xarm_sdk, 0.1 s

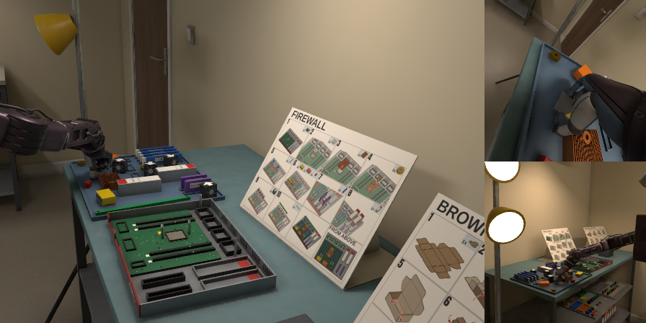R 494 177 2, 0 0 -100, 28 96 0, 21, tips 14 17 90, 14 63 90, 5 37 55, -8 33 50, -18 33 46. Base. Camera 530 -1205 554, 27 90 -34, 96 -28 4
arm.set_servo_cartesian([494.5, 176.6, 1.9, 180.0, 0.3, 163.5])
arm.set_gripper_position(218)
arm.move_thumb(13.8, 16.8, 90.0)
arm.move_index(13.9, 63.2, 90.4)
arm.move_middle(5.4, 36.9, 55.1)
arm.move_ring(-8.1, 33.5, 50.4)
arm.move_little(-17.7, 33.2, 45.5)
base.move(0.0, 0.0, 0.0)

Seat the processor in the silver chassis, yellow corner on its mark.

arm.set_servo_cartesian([494.0, 175.8, 10.5, 180.2, 0.3, 163.5])
arm.set_gripper_position(60)
arm.move_thumb(14.0, 19.7, 89.4)
arm.move_index(14.4, 59.0, 90.0)
arm.move_middle(5.3, 36.9, 54.6)
arm.move_ring(-8.1, 34.5, 49.0)
arm.move_little(-17.4, 33.2, 44.1)
